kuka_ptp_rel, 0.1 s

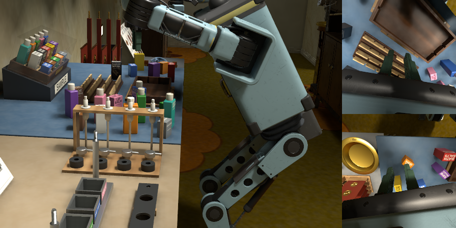R joints 78 103 -18 133 117 -105 25, 288 -414 191, 0 0 -100, -24 97 0, 24. L joints 140 7 -87 93 -70 95 -69, 429 -41 178, -1 0 -100, -40 92 0, 24. Torso joints 360. Base. Camera 262 1824 525, 1 -95 -31, -100 -3 4

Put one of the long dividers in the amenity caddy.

R: PTP_REL {A1 0.96, A2 1.17, A3 -1.72, A4 0.49, A5 0.01, A6 1.03, A7 -1.65}
L: PTP_REL {A1 -0.16, A2 0.01, A3 -0.32, A4 -0.51, A5 -0.14, A6 -0.11, A7 0.80}
